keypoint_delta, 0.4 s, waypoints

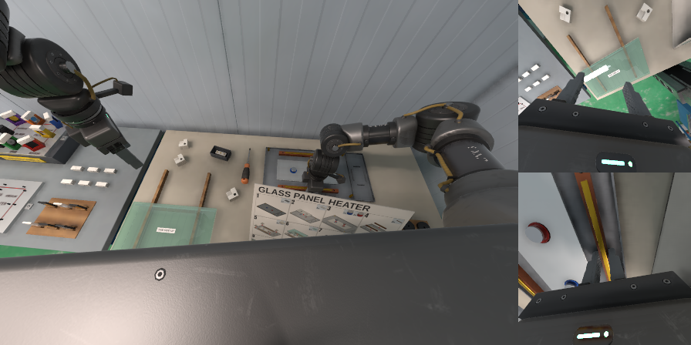R 211 677 308, 0 100 0, -8 0 -100, 16. L -324 353 255, 0 100 0, 67 0 -74, 70. Base. Camera 1550, 0 87 49, 100 0 0

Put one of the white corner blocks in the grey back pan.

R494470502502500508499500488 L500500500
